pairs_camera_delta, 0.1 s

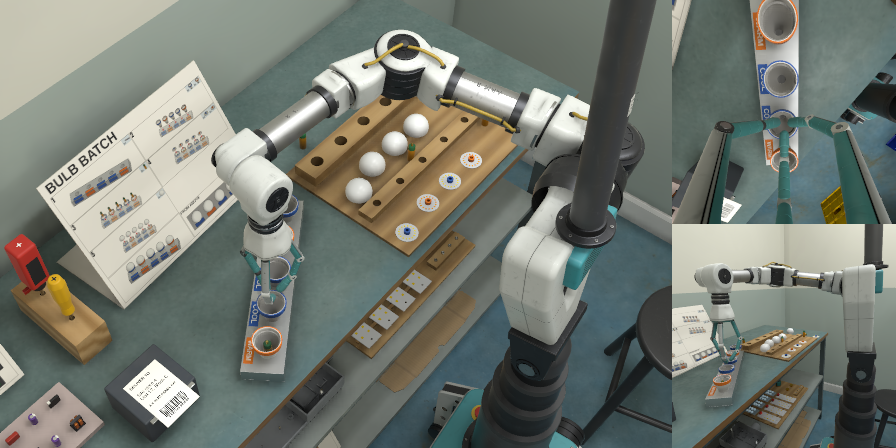R -117 122 1656, 0 62 79, 81 46 -36, 13, tips 0 -13 200, 11 7 199, -11 7 199. Base. Camera 1488, 0 -61 -79

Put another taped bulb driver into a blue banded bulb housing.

position x=+7 y=-54 z=+43 rotation rx=+0.4 ry=+2.9 rz=+2.8 grip=+1 thumb thumb_x=+0 thumb_y=+1 thumb_z=+0 index index_x=+0 index_y=+0 index_z=+0 middle middle_x=+0 middle_y=+0 middle_z=+0 | base forward=+0 left=+0 turn_left=+0.0
